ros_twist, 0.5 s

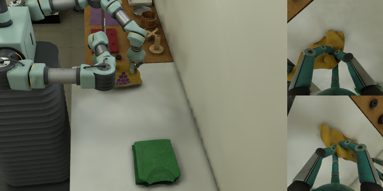R 425 91 938, 10 27 -96, 99 8 13, 14, tips 0 3 145, 17 9 145, -19 12 145. L 590 95 938, 3 17 -99, 100 0 3, 16, tips 0 -6 143, 15 -9 143, -21 -11 145. Base. Camera 380 -1145 1995, 15 69 -71, 99 -15 6

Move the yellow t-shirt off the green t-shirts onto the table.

right_twist: {linear: {x: 0.000, y: -0.061, z: -0.063}, angular: {x: 0.11, y: -0.02, z: 0.02}}
right_gripper: {position: 0.000}
right_thumb: {thumb_x: 0.000, thumb_y: 0.000, thumb_z: 0.000}
right_index: {index_x: 0.000, index_y: 0.000, index_z: 0.000}
right_middle: {middle_x: 0.000, middle_y: 0.000, middle_z: 0.000}
left_twist: {linear: {x: 0.003, y: -0.062, z: -0.063}, angular: {x: 0.09, y: 0.00, z: 0.00}}
left_gripper: {position: 0.012}
left_thumb: {thumb_x: 0.000, thumb_y: 0.000, thumb_z: 0.000}
left_index: {index_x: 0.000, index_y: 0.000, index_z: 0.000}
left_middle: {middle_x: 0.000, middle_y: 0.000, middle_z: 0.000}
cmd_vel: {linear: {x: 0.000, y: 0.000}, angular: {z: 0.000}}
